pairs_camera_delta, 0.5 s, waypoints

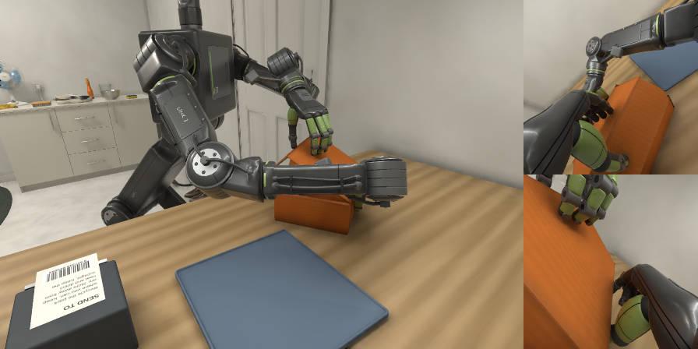R 232 48 674, 5 63 78, 36 -74 57, 34, tips 14 13 124, 15 80 125, 6 43 74, -10 41 66, -22 39 60. L 105 -68 694, 6 94 33, -51 -25 82, 68, tips 15 -4 124, 21 -88 125, 4 -88 125, -12 -88 121, -27 -88 109. Base. Camera 349, -3 -93 -38

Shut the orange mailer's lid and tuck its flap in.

R: position x=-1 y=-1 z=+0 rotation rx=+0.1 ry=-0.1 rz=+0.1 grip=-3 thumb thumb_x=+5 thumb_y=+3 thumb_z=+1 index index_x=+0 index_y=+0 index_z=+0 middle middle_x=+0 middle_y=+0 middle_z=+0 ring ring_x=+0 ring_y=+0 ring_z=+0 little little_x=+0 little_y=+0 little_z=+0 | L: position x=+18 y=+26 z=+5 rotation rx=-8.0 ry=+1.3 rz=-4.6 grip=-13 thumb thumb_x=-1 thumb_y=-5 thumb_z=+0 index index_x=+0 index_y=+0 index_z=+0 middle middle_x=+0 middle_y=+0 middle_z=+0 ring ring_x=+0 ring_y=+1 ring_z=+0 little little_x=+0 little_y=-1 little_z=+0 | base forward=+0 left=+0 turn_left=+0.0
